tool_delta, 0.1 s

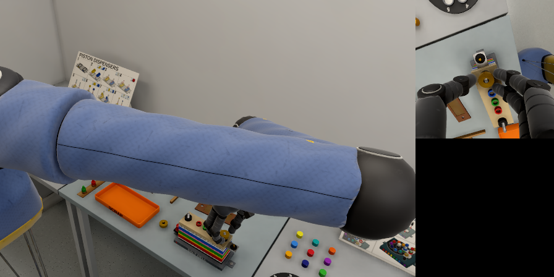R 114 821 707, -2 100 -1, -83 -2 -56, 29, tips 0 -26 177, 15 25 178, -15 25 178. Base. Camera 948, 4 56 83, 100 -7 0

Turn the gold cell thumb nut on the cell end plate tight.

R500501500500501451501t500500500i500499500m500499499 B500500500
